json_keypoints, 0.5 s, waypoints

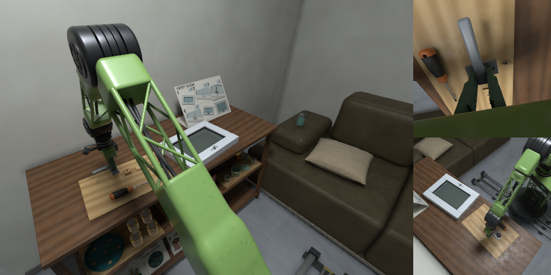R 867 264 75, 0 0 -100, 96 27 0, 19. Camera 21 158 738, 75 -35 -56, -42 -91 0
{"arm": {"points": [866.7, 264.2, 195.4, 848.2, 258.4, 75.3, 886.0, 269.1, 75.4]}}

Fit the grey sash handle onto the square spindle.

{"arm": {"points": [859.4, 123.5, 250.4, 849.8, 124.9, 130.4, 869.7, 122.8, 130.4]}}
